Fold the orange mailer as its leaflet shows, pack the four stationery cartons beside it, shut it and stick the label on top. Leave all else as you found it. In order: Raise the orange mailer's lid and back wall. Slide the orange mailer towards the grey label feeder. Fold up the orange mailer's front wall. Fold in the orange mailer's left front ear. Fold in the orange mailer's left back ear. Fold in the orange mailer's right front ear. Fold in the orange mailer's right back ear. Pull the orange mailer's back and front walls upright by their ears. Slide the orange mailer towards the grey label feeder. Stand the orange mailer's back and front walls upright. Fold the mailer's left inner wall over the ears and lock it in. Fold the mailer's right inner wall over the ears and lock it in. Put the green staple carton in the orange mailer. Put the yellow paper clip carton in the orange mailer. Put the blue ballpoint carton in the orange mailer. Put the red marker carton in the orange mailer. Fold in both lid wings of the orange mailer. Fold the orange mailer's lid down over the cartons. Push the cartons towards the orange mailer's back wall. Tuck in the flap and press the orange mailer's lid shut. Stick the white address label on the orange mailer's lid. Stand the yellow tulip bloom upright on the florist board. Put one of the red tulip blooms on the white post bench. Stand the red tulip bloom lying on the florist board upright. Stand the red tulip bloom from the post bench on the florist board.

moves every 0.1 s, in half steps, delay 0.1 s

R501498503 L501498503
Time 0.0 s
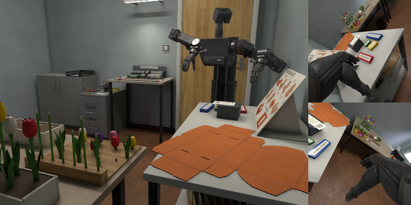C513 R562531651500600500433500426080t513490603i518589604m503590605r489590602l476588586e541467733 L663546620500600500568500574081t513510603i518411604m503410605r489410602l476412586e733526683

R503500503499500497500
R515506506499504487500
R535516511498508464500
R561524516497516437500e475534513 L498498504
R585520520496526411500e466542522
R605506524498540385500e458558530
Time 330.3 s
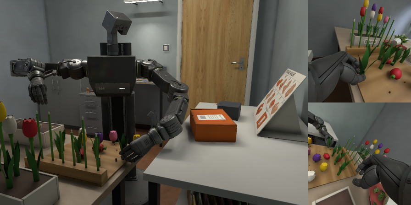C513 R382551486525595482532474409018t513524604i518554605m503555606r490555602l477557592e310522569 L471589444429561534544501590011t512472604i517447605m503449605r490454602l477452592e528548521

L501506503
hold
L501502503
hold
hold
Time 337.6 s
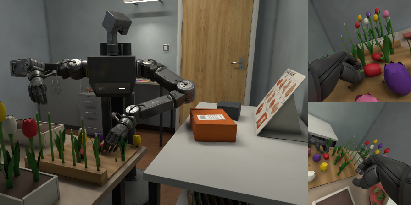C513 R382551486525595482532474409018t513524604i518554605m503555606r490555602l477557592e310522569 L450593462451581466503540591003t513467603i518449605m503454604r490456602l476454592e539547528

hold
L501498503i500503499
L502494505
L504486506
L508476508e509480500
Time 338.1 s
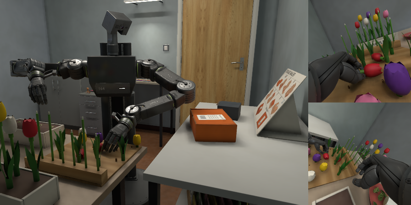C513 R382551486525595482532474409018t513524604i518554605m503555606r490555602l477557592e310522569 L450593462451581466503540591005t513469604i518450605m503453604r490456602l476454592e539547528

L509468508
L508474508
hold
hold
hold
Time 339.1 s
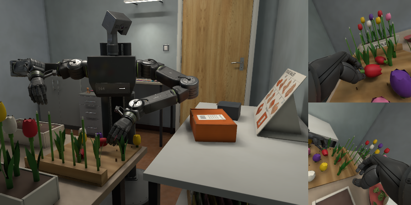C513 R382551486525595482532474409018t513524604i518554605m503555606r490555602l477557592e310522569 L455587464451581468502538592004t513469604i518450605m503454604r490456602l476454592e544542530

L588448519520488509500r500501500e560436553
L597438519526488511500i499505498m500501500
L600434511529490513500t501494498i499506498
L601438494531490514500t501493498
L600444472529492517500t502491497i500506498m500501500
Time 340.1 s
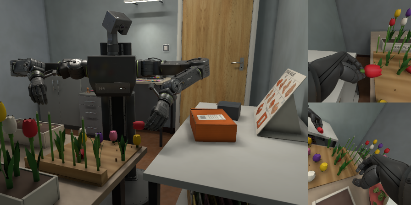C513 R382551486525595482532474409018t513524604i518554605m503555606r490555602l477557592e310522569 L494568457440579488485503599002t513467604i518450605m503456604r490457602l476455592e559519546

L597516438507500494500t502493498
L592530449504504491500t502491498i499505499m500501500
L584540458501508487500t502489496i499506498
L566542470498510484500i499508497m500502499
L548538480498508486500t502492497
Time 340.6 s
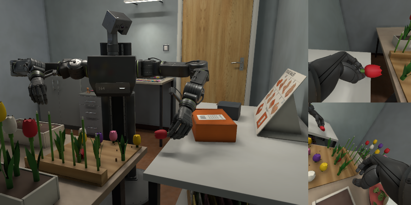C513 R382550486525595482532474409018t513524604i518554605m503555606r490555602l477557592e310521569 L515572443443582492486499599001t513467604i518450605m503455604r490457602l476455592e556523541

L532532488497508488500i500509497
L521524492497506492500i500509497
L513520495498504495500t503493498
L505516498t502497500i499506498m500499501e493502490
Lt502498500i499505499
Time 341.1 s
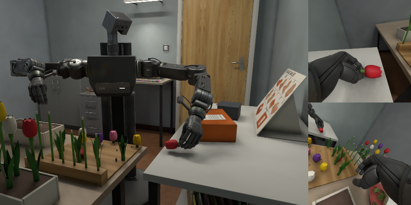C513 R382550486525595482532474409018t513524604i518554605m503555606r490555602l477557592e310521569 L523579440449586494491502600000t512466603i518451605m503457603r490457602l476455592e553528538

L499502502
Lt502497499i500504499m500499500
Li500503499
Lt501497499
hold
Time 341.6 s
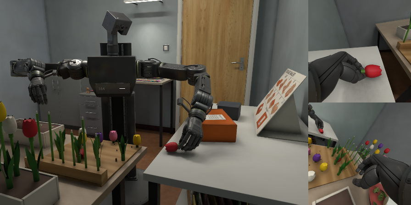C513 R382550486525595482532474409018t513524604i518554605m503555606r490555602l477557592e310522569 L523581440450586494492502600003t513469604i518451605m503455604r490457602l476455592e553527538

L499502502
L499504502
hold
hold
hold
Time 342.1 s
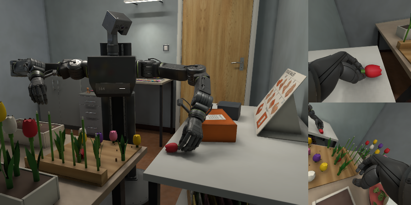C513 R382550486525595482532474409018t513524604i518554605m503555606r490555602l477557592e310522569 L523581439450586494492502600003t513469604i518451605m503455604r490457602l476455592e553528538

Lt501497499l500501500
Lt500499500i500501500l500501500
Lt500501500i500499500r500499500l500499500
Lt500501500i500499500m500498500r500498500l500498500
Lt500502500i500498500m500497500r500497500l500497500
Lt500503500i500497500m500496500r500497500l500496500
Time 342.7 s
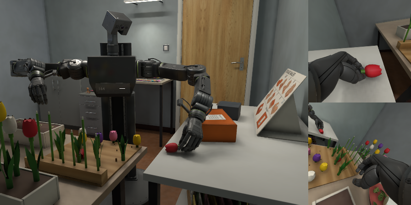C513 R382550486525595482532474409018t513524604i518554605m503555606r490555602l477557592e310522569 L523582439450586494492502600005t513470605i518450606m503455604r490457602l476455592e553528538

Lt500506500i500494500m500493501r500493500l500494500
Lt500510500i500491500m500489501r500488500l500486500
Li500494500
Lm500494500r500491500
Ll501496499
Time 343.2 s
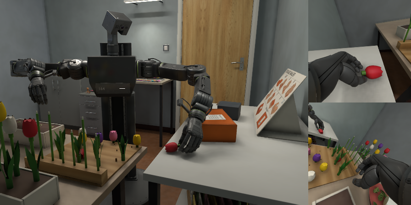C513 R382550486525595482532474409018t513524604i518554605m503555606r490555602l477557592e310522569 L523582439450586494492502600022t513478605i518442606m503445605r490447602l476444592e553528538

hold
Lm500499500
hold
hold
hold
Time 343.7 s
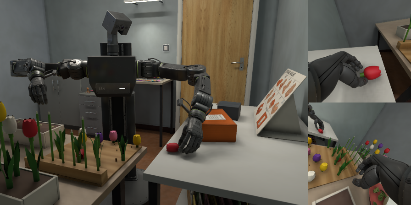C513 R382550486525595482532474409018t513524604i518554605m503555606r490555602l477557592e310522569 L523582439450586494492502600028t513481605i518440606m503440605r490440602l477438591e553528538

L501498503
L502494501
L504486502
L504472500
L502460501
L490450509500504496500
L470444519500510491500
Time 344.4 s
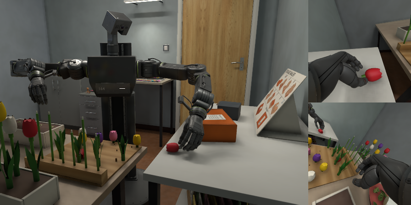C513 R382550486525595482532474409018t513524604i518554605m503555606r490555602l477557592e310522569 L524578439450586494491502600028t513481605i518440606m503440605r490440602l477438591e553526538

L442440531501520487500
L418442542502528486500
L399456550505534489500e495468496
L389476554507536490500e490472489
L385496557511538494500
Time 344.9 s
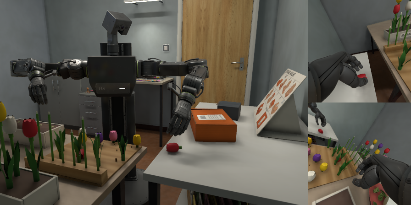C513 R382550486525595482532474409018t513524604i518554605m503555606r490555602l477557592e310522569 L511566446457590502507501600028t513481605i518440606m503440605r490440602l477438591e554519540

L385508557512538497500
L387518562516536498500
L392522566517536501500
L394524571519534502500e474506469
L398524573519534502500e471502467
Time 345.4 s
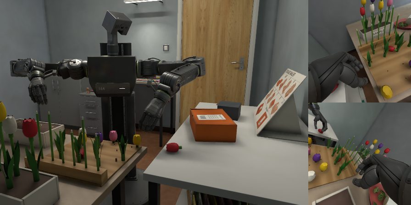C513 R382551486525595482532474409018t513524604i518554605m503555606r490555602l477557592e310522569 L487568459463590522533491594028t513481605i518440606m503440605r490440602l477438591e550517535

L398524573515532500500e469502467
L399524571512532499500e465502465
L405522561508528497500e462502463
L416518551506522496500e461498465
L433514538503518497500
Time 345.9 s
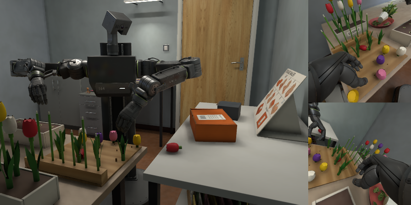C513 R382551486525595482532474409018t513524604i518554605m503555606r490555602l477557592e310522569 L464573475472587539555481581028t513481605i518440606m503440605r490440602l477438591e543518527

L449508526501512498500
L469504515
hold
L496500505500502500500
hold
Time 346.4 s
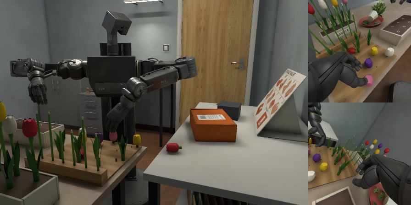C513 R382551486525595482532474409018t513524604i518554605m503555606r490555602l477557592e310522569 L454576480477587543561479576028t513481605i518440606m503440605r490440602l477438591e538517523

hold
Lt505507500i500496500m500503501r500504500l499504500
Lt505508500i499494501m500506498r499506499l500505500
Lt505507500i499494501l500505500
Lt504504500i500494500m501506498r500506498l500505499
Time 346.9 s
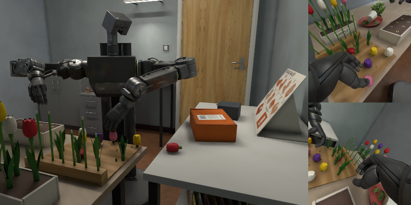C513 R382551486525595482532474409018t513524604i518554605m503555606r490555602l477557592e310522569 L454576481477587543562479576033t516486605i518437606m503443605r489443602l477441591e538517523

Lt504502500i501494500m501505498r500506498l500505499
Lt504501500i501494500m500505498r500506498l500505499
Lt504501500i501494500m500505498r501505498l500505499
Lt504501500i501494500m500505498r501505498l501505499
Li501494499m500505497r501505497l501505499
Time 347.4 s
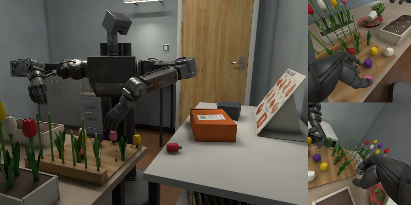C513 R382551486525595482532474409018t513524604i518554605m503555606r490555602l477557592e310522569 L454576481477587543562479576038t523490605i518427606m504452601r489453599l477449590e538517523

Lt503500499i501494499m500505497r501505497l502504498
Lt503500499i500494499m500505497r501505497l502504498
Li500494499m500505497r500505497l502504498
Lt502500500i500494499m500505497r500505497l502504498
Lt502500500i501494498m500505496r500505497l502504498
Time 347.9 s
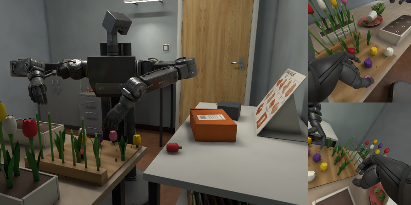C513 R382551486525595482532474409018t513524604i518554605m503555606r490555602l477557592e310522569 L454576481477587543562479576039t527490604i519418605m504460597r490461594l479456587e538517523

Lt502500500i501494498m500504496r501504497l501504498
Lt502500500i501494498m500504496r501504497l501504498
Lt502500500i500494498m500504496r501504496l502504498
Lt502500500i500494498m499504496r501504496l502504497
Lt502500500i500494498m500504496r501504496l502504497
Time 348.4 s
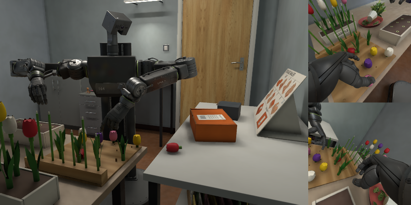C513 R382551486525595482532474409018t513524604i518554605m503555606r490555602l477557592e310522569 L454576481477587543562479576040t530491604i520409602m504466591r491467590l481462584e538517523

Lt502500500i500494498m500504496r500504496l502504497
Lt502500500i501494498m500504496r500504496l502503497
Li501496498m501503496r500504496l502503497
Lm501503496r501503496l502503497
Lt501500499i500498498m501503495r501503496l503503497
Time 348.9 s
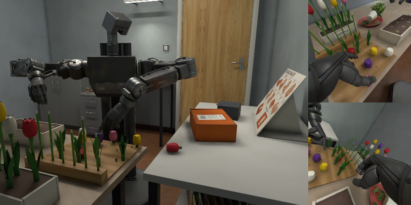C513 R382551486525595482532474409018t513524604i518554605m503555606r490555602l477557592e310522569 L454576481477587543562479576042t533491604i521400599m504472585r492473584l483467580e538517523

Li500497498m500503495r501503496l502503497
Lt501500499m500503495r500503496l502503497
Lt501500500i500497499m500503496r500503496l502503497
Lt501500500m500502496r500503496l502503497
Lt502500500m500501497r500503496l503502496
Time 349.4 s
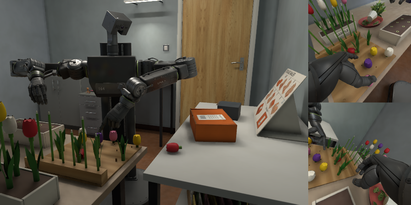C513 R382551486525595482532474409018t513524604i518554605m503555606r490555602l477557592e310522569 L454576481477587543562479576040t535491603i521400599m505477577r493478577l484473575e538517523

Li500498498m500501497r500502496l503502496
Lr500501497l503502496
Lt501500500i500497498m500500498r500501497l503502496
Lt501500499i500495496r500500498l503502496
Lt502500499i500495497l502501498
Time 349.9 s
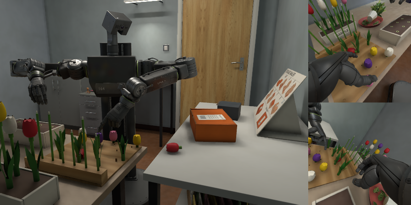C513 R382551486525595482532474409018t513524604i518554605m503555606r490555602l477557592e310522569 L454576481477587543562479576040t536491603i521397597m505478573r493481572l484476571e538517523

Lt508493498i501495496m500497505r500499501l502501498
Lt525468488i501493494m499480526r498490516l501498502
Lt525445473i501490491m499437535r494457534l494480517
Lt503434464i501492493m499406512r490417522l485448520
Lt485449470i501493493m500417488r494414498l481430502
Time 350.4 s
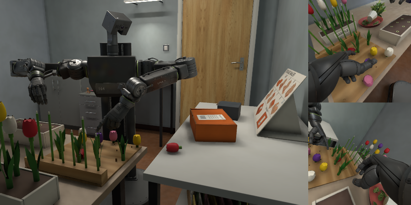C513 R382551486525595482532474409018t513524604i518554605m503555606r490555602l477557592e310522569 L454576481477587543562479576028t566452585i522385587m503439608r490457598l482466581e538517523

Lt483473484l486442486
Lt492491493m500490493r501477485l495470483
Lt497499501i500502502m500506505r500493494l500490491
Lt497506508i501510509m500546517r501519511l501504503
Lt492513514i502520516m501581495r504565509l506537514
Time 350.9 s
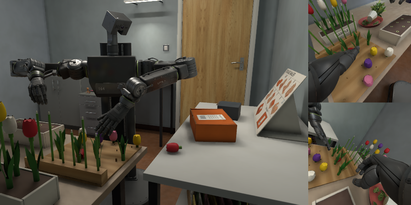C513 R382551486525595482532474409018t513524604i518554605m503555606r490555602l477557592e310522569 L454576481477587543562479576020t549414563i522382584m504381595r485383587l466399574e538517523

Lt484517514i502523516m501578461r506584477l514566496
Lt482514510m499544450r505560453l514560468
Lt487508503i500509505m499511467r502522454l514530461
Lt494502499i500504502m501501489l505504474
Lt498502500m500500495l501500493
